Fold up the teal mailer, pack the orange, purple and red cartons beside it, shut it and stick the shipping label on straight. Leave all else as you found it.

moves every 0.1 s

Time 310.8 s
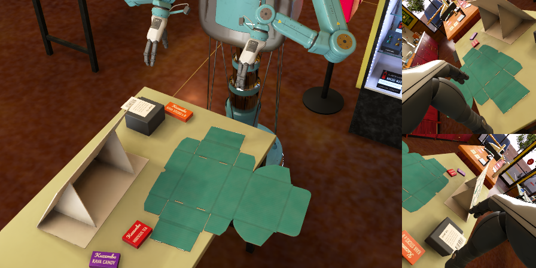C545 R456776628500600500456500410096t515488623i521606624m504606625e426755705 L535781601500600500544500590096t515512623i521394624m504394625e615755608

hold
B500499505
B500497516
B500495532
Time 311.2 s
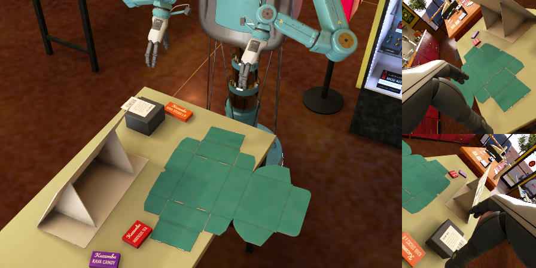C545 R458776625500600500459500409096t515488623i521606624m504606625e426755703 L538781601500600500541500591096t515512623i521394624m504394625e616755609

B500493547
B500491558
B500490565
B500489568
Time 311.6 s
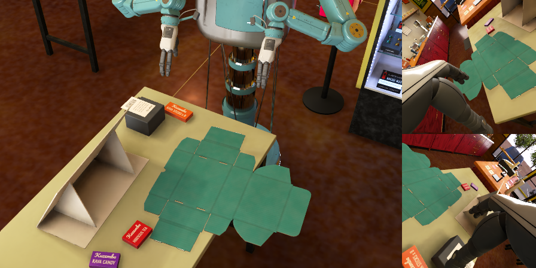C545 R470776612500600500477500403096t515488623i521606624m504606625e424755684 L553781603500600500523500597096t515512623i521394624m504394625e627755624

B500489568
B500490563
B500492554
B499494542
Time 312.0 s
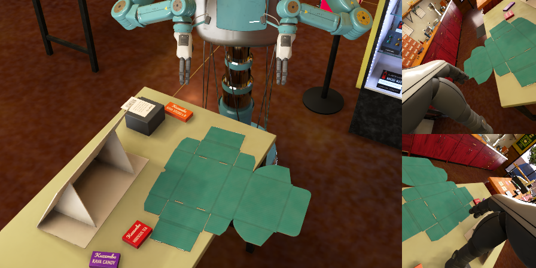C545 R484776602500600500495500400096t515488623i521606624m504606625e426755663 L567781608500600500505500600096t515512623i521394624m504394625e637755643

B499496528
B500498512
hold
hold
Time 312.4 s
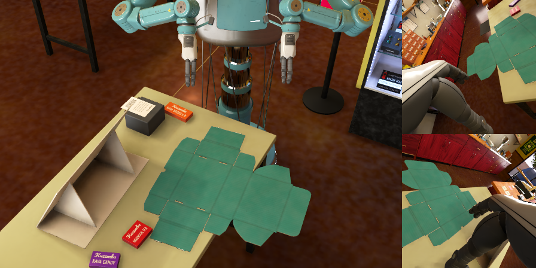C545 R487776600500600500498500400096t515488623i521606624m504606625e427755657 L570781609500600500502500600096t515512623i521394624m504394625e639755648

hold
hold
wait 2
Lt503498501i500498499
Lt530479502i501490496m500493499
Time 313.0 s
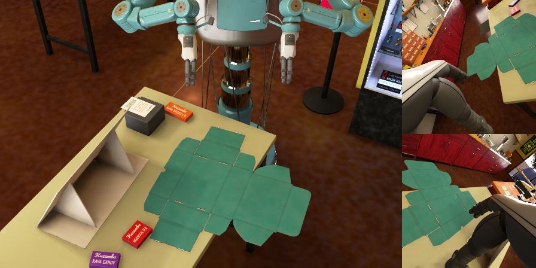C545 R487776600500600500498500400096t515488623i521606624m504606625e427755657 L570781609500600500502500600096t516512623i521394624m504394625e639755648

Lt555449491i503474485m500482496
Lt555422471i505467477m500469489
Lt521411454i505472477m500463480
Lt490431460i503482483m500476485
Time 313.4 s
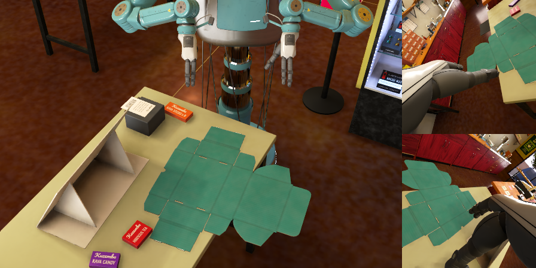C545 R487776600500600500498500400096t515488623i521606624m504606625e427755657 L570781609500600500502500600058t581437598i525365606m504362615e639755648

Li501492491m500488490
Lt485487494i501497497m500495495
Lt491499504i501507507m500518513
Lt491509512i502517514m501574519
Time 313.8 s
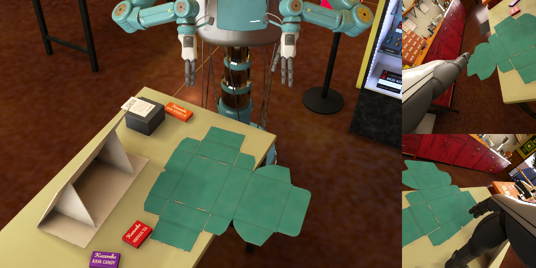C545 R487776600500600500498500400096t515488623i521606624m504606625e427755657 L570781609500600500502500600028t559400577i527360601m504353608e639755648

Lt486515515i502520516m501606484
Lt479517512i501523514m501584446
Lt482514507i501515508m501538445
Lt489508503i500510504m500506473
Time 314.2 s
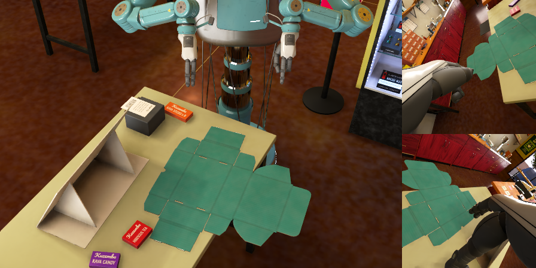C545 R487776600500600500498500400096t515488623i521606624m504606625e427755657 L570781609500600500502500600000t537417593i529386620m505460575e639755648

Lt496504500i500504502m500500493
Lt499503501i500502501m500499494
Rt504502501i500502499 Lt500502500
Rt531521502i501510496m500507499
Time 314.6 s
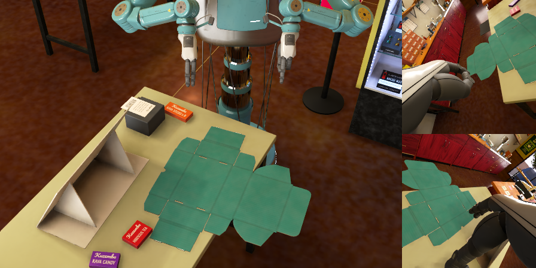C545 R487776600500600500498500400096t516488623i521606624m504606625e427755657 L570781609500600500502500600000t534422594i529390621m505460565e639755648

Rt555551491i503526485m500518496 Lt499500500
Rt554578471i505533477m500532488 Lt499500500
Rt520589454i505528477m500537480
Rt490569460i503518483m500522487
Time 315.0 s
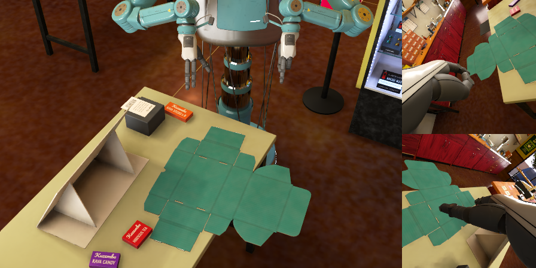C545 R487776600500600500498500400059t580563599i525635606m504639614e427755657 L570781609500600500502500600000t533422594i529390621m505460564e639755648

Ri501508491m500511491
Rt488512494i501503497m500505495
Rt492501504i501493507m500484511
Rt491492511i502483514m501426518
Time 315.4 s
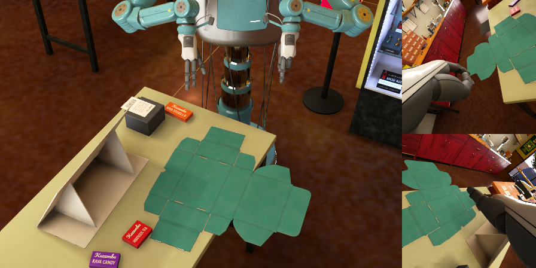C545 R487776600500600500498500400029t561600578i527640601m504647608e427755657 L570781609500600500502500600000t533422594i529390621m505460564e639755648

Rt484485515i502480516m501394483
Rt478482513i501477514m501416446
Rt482487506i501485508m501462446
Rt489492503i500489505
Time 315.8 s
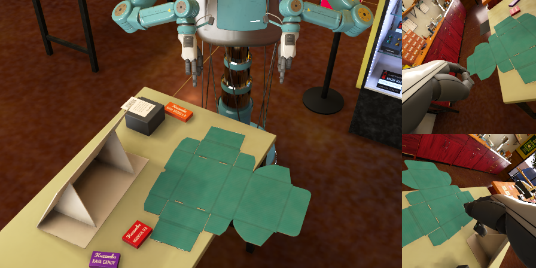C545 R487776600500600500498500400000t537583594i529614620m505540574e427755657 L570781609500600500502500600000t533422594i529390621m505460564e639755648

Rt495497500m500500493
Rt499497501i500498501m500501494
R496501492499501500500 L499501494499503500500
R488504475496502500500 L496502482496509501500
